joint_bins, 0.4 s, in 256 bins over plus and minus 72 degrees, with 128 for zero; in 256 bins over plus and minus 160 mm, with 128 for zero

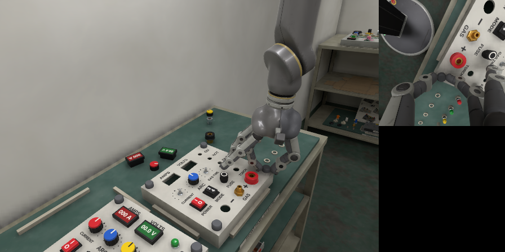R joints 10 39 4 139 22 -1 -54, 403 -24 77, 6 3 -100, 90 44 7, 18, tips 0 -22 175, 30 108 170, 0 19 178, -30 95 176. Torso joints 942. Base. Camera 179 510 501, 60 -65 -48, -75 -66 -5

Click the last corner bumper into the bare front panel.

128 128 128 128 128 128 128 42 128 124 129 128 128 128 128 132 128 128 129 128 128 128 128 128
